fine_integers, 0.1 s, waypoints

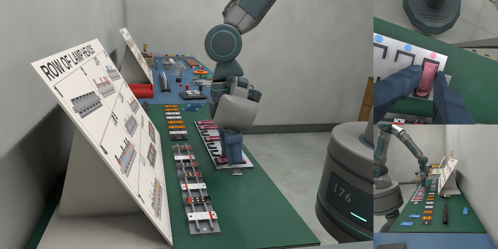R 457 -101 24, -9 19 -98, 25 95 16, 24. Base. Camera 783 357 310, -39 -85 -35, -91 40 2
45677,-10057,2437,-3722,-29944,-2721,2428,0,0,0

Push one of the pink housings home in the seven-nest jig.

45596,-10240,2837,-3752,-29969,-2776,2428,-25,-106,0
